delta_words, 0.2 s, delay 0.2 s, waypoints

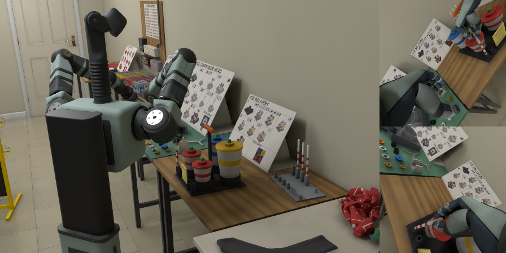R -93 635 1769, -5 100 2, 71 2 70, 5, tips 12 28 105, 20 46 106, 6 46 105, -8 34 54. L -240 585 1921, 0 100 3, -97 1 -25, 54, tips 13 -6 104, 18 -72 106, 3 -73 105, -10 -73 102. Base. Camera 813, -2 31 95, 100 5 0

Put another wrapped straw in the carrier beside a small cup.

R up 30 open 16t500492500i500511500m500510500r500500501 L right 1 tipaway 0t500500500i500500500m500500500r500501500 B500500501
